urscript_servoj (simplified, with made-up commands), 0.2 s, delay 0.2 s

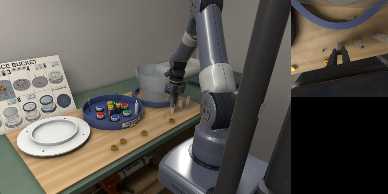R joints 33 43 94 0 44 -34, 425 -235 63, 0 1 -100, 1 -100 -1, 17. Torso joints 549. Base. Camera -206 607 583, 64 -64 -42, -69 -72 4
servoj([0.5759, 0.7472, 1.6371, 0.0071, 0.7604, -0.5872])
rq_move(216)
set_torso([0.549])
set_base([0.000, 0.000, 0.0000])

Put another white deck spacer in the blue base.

servoj([0.5677, 0.6739, 1.6222, 0.0080, 0.8482, -0.5792])
rq_move(255)
set_base([0.000, 0.000, 0.0001])
